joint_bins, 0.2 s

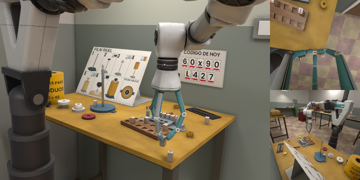R joints 68 93 -90 135 -106 73 -29, 256 -331 860, 0 0 -100, -28 -96 0, 14, tips 0 -15 199, 12 8 199, -10 6 198. Torso joints 379. Base. Camera -329 -737 1162, 73 65 -23, 67 -74 3

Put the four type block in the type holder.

134 118 138 127 138 142 161 0 128 128 128 128 128 128 128 128 128 128 128 128 128
